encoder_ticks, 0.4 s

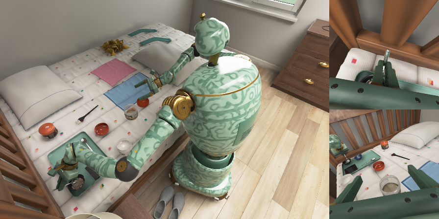R joints 105 6 -107 105 9 -37 -80, 502 213 211, 35 88 -32, 93 -37 0, 110. L joints -20 68 34 80 56 -89 -64, 318 807 89, -14 67 -73, 98 19 -1, 7. Torso joints 124. Base. Camera -158 587 923, 48 -44 -76, -65 -76 2
3242,2116,828,3248,2151,1622,1137,110,1817,2818,2435,2963,2689,1033,1320,7,124,0,0,2048

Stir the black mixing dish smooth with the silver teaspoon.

3242,2116,828,3247,2151,1622,1137,110,1735,2740,2558,3033,2669,1119,1140,0,124,0,0,2048
